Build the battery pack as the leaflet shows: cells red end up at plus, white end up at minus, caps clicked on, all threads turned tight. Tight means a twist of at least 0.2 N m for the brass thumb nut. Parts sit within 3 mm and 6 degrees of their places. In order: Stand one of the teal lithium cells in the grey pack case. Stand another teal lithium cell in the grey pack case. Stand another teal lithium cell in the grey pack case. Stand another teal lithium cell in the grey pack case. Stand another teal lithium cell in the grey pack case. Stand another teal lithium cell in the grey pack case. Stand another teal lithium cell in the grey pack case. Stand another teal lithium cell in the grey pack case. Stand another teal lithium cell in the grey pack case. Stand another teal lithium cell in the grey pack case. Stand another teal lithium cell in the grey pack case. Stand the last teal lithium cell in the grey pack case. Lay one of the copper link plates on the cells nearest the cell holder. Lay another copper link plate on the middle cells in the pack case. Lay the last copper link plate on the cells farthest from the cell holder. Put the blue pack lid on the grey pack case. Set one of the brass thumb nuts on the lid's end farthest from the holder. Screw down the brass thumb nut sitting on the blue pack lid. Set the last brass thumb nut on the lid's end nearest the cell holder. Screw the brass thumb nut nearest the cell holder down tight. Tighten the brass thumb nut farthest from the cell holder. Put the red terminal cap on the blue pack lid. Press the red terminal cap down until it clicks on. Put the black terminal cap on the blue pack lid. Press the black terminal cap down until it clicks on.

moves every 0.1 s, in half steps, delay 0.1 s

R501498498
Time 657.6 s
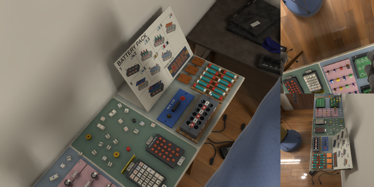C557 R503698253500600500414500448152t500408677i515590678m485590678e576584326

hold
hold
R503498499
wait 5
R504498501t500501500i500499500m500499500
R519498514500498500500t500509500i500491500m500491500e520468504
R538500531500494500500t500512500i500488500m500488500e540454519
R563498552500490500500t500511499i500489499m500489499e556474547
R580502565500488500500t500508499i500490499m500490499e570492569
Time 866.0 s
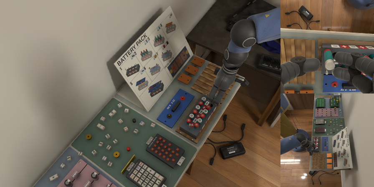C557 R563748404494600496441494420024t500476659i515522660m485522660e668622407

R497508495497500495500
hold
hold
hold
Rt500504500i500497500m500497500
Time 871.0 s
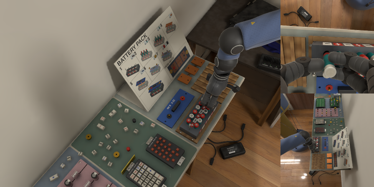C557 R557752400494600497441494419004t500484658i515510659m485511659e660624409

R501498498497500497500
R500498500494500494500
R498500499
R499502497
R501504498
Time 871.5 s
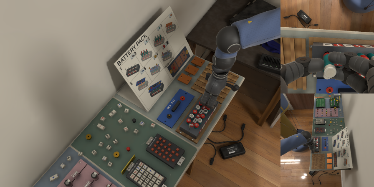C557 R557753401497600494441493420004t500484658i515510659m485511659e659625409

R499504497
R499506497
R499508497
R499504497
hold
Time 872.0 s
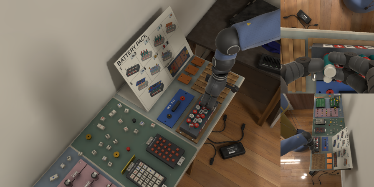C557 R557755401497600494441493420004t500484658i515510659m485511659e658626409

hold
Rt500504498m500497498
Rt500501500i500499500m500499500
Rt500499500i500501500m500501500
Rt500498500i500502500m500502500
Rt500497500i500504500m500504500
Rt500496500i500505500m500504500
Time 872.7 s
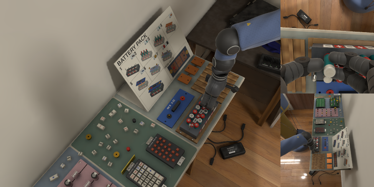C557 R557755401497600494441493420008t500482658i515512659m485513660e658626409

Rt500488500i500515500m500514500
Rt500482502i500521502m500520501
Rt500482509i500526515m500525514
Rt500479518i500518516m500517516
Ri500513514m500513514
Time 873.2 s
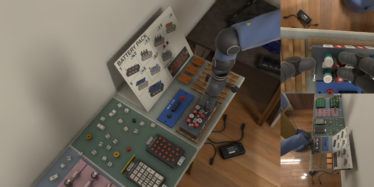C557 R557754401497600494441493420048t500462665i515531665m485534667e659625409

Rt500492508i500514510m500511508
Ri500516507m500514506
Rt500499501i500511504m500510504
Rt500500499i500511503m500510503
Ri500510501m500509501
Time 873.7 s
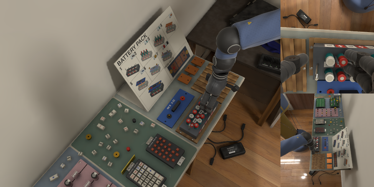C557 R557754401496600494441493420073t500450677i515545679m485546679e659626409

Ri500510500m500509500
Ri500511500
Ri500511499m500510499
Ri500512499
R494500492
Ri500512499m500510499
R495494490i500513499m500510499
R495474490
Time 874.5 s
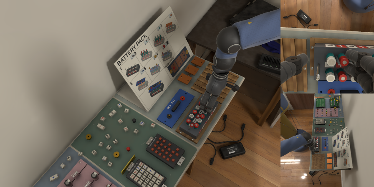C557 R558754402496600494441493420074t500451676i515546678m485547679e659626409

R491454495501504498500m500511499e496472499
R487454508501516498500
R484468524503530499500i500499500m500498500
R481488540503544499500i500492500m500493500
R476500549501556498500i500491500m500492500
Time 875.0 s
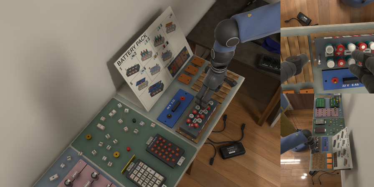C557 R554746406496600496425495434081t500451676i515555678m485554678e657622409

R473508552501562498500i500493500e472516504
R470510553503562497500e467516504
R468506555503562497500e469524505
R470506553503562499500e472526504
R470506553503564499500e463522503
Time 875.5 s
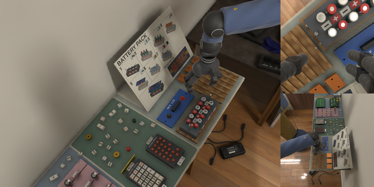C557 R546749422497600498401497488076t500451676i515549678m485549678e649627410

R472508554503564497500e455508502
R470506555503562499500e449496501
R471508552501560498500e454506500
R475506546501554498500e460518500
R480512538503544499500
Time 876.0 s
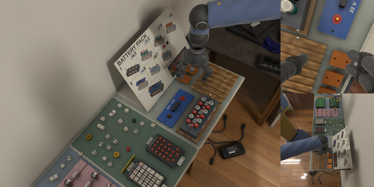C557 R539752436499600499409500541076t500451676i515549678m485549678e638627410

R486514525503528499500
R492518512503516499500
R497512503
hold
hold
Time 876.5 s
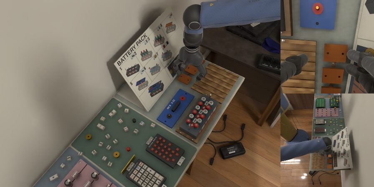C557 R536756441500600500418500558076t500451676i515549678m485549678e633632410

R499498496500500500500
Rt500508500i500508500m500508500
Rt500506501
Rt500506501i500508500m500508500
R499496497t500506501i500508500m500507500
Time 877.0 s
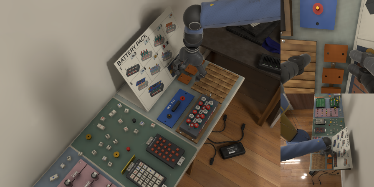C557 R536756441500600500418500558076t500456677i515555678m485555678e633632410

Rt500507500
Rt500507500i500505500m500504500
Rt500507500m500503500
Rt500507500
Rt500507500
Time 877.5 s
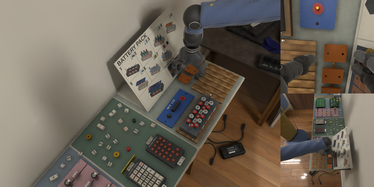C557 R536756441500600500418500558073t500467677i515562678m485562678e633632410

Rt500507499
Rt500507499
hold
hold
R499520497
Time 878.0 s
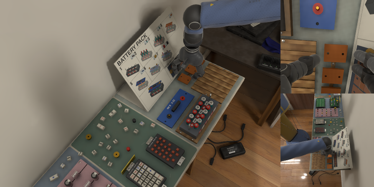C557 R536756441500600500418500558064t500476676i515562678m485562678e633632410

R499544497
R499546497
R496534499
R499516497
hold
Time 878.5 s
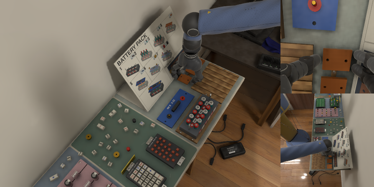C557 R536766441500600500418500558063t500476676i515562678m485562678e631639410

hold
R499498497t500499501
Rt500503501i500494500m500494500
Rt500504501m500493500
Rm500493500
Rm500498500
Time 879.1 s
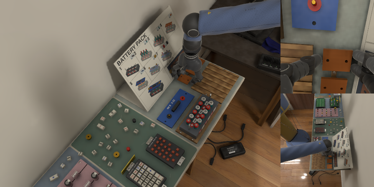C557 R536766441500600500418500558056t500479677i515558678m485558678e631639410

Ri500498500m500498501
Ri500497500m500497501
Ri500496500m500496501
Ri500495500
Rm500496500
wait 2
R501474496
R504448489
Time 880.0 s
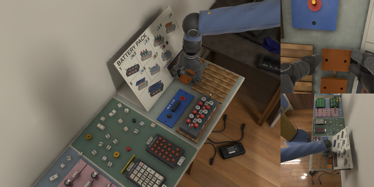C557 R536765441500600500418500558055t500478678i515556678m485556679e632638410

R514426471e528452503
R525416449e534420498
R531418428e541426496
R532434412498502499500e545454496
R535454404e549476497
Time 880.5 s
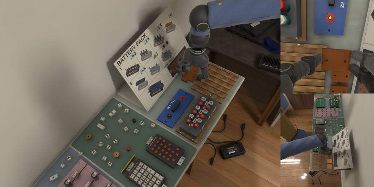C557 R542746429500600501419499558055t500478678i515556678m485556679e643621409

R539480397e544472495
R540492395e532462493
R536496400496502499500e525478495
R529510417e519506500
R521522442e512520502
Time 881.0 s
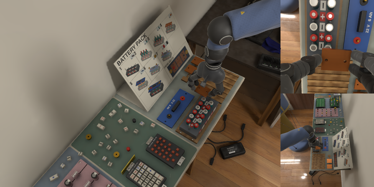C557 R553742403500600501419499559055t500478678i515555678m485556679e652615408

R510528468
R502526486
R499516496
hold
hold
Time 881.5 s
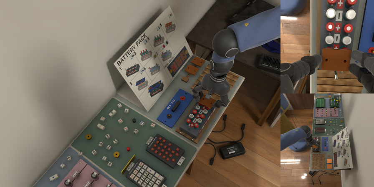C557 R555748397500600500419500559055t500478678i515555678m485556679e652619409

hold
R494500500501500496500
R491504501502500492500
R492504499
hold
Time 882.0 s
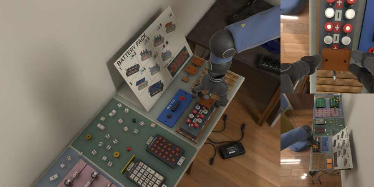C557 R554749397502600500419502559055t500478678i515555678m485556679e649619409

R501500498
R503502499
R501504498
R499502497
hold
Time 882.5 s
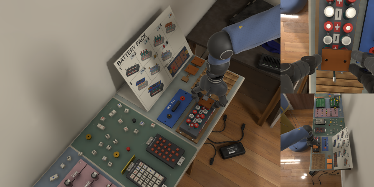C557 R554750398503600500419502559055t500478678i515555678m485556679e648620409

R499498497
hold
hold
Rt500495500i500507500m500507500
Rt500495499i500508499m500508499
Ri500508500m500508500
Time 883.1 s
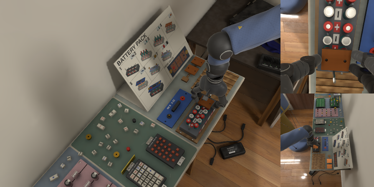C557 R554750398503600501419502559063t500475678i515560678m485560678e648620409

Ri500504500m500504500
Rt500501500i500501500m500501500
Rt500502500i500499500m500499500
hold
hold
Rt500501500
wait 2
R499476497
R497452501
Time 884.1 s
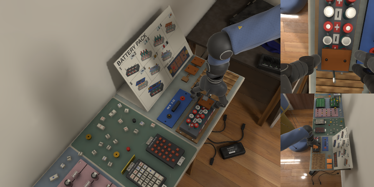C557 R554750398503600500419502559065t500476677i515563678m485563678e648619409

R496444520e508466494
R493450542e504468495
R490466570e505482497
R487482592499500502500e498498499
R486492603e491506501
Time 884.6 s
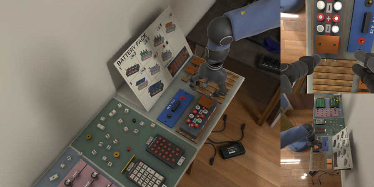C557 R552739410503600500419502559065t500476677i515563678m485563678e649612408

R487494607501500503500e485504501
R487504607e476512503
R485512605e469522505
R486530596503500503500e460532506
R487546586e460540506
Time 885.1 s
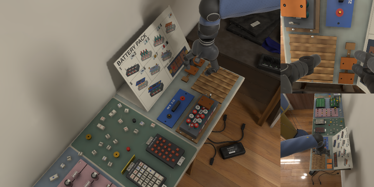C557 R548741440501600499420502559065t500476677i515563678m485563678e642615409

R491554568e465544505
R493552548e467542504
R496542526
R497532510
R497514501
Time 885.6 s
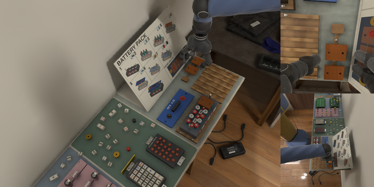C557 R546754454500600499420501559065t500476677i515563678m485563678e635624410

R499504497
hold
hold
R499522496
R499544496
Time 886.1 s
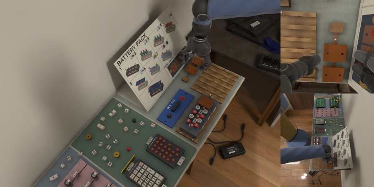C557 R546756455500600500420500559065t500476677i515563678m485563678e635626410

R499548497
R497534497
R499516496e494514500
Re494504500
R499498496t500497500
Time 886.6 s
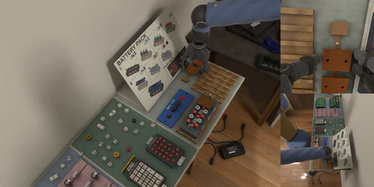C557 R546766455500600500420500559063t500477677i515563678m485563678e633631410

R499498497t500495500
Rt500497500
Rt500496501
Rt500504501i500494500m500495500
hold
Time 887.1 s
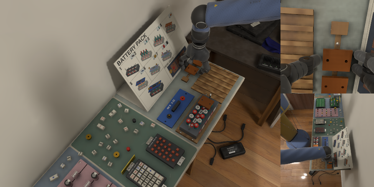C557 R546766454500600500420500559062t500477676i515562678m485562678e633631410

Rm500495500
hold
Rt500502500i500497500m500497499
Ri500495500m500496499
Rt500503501i500494501m500495500
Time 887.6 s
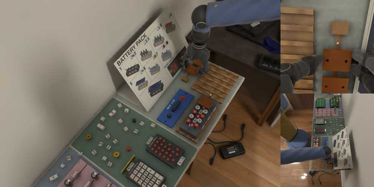C557 R546766454500600500420500559055t500480677i515557678m485558678e633631410

Ri500494500m500494500
hold
Ri500495500m500495501
hold
hold
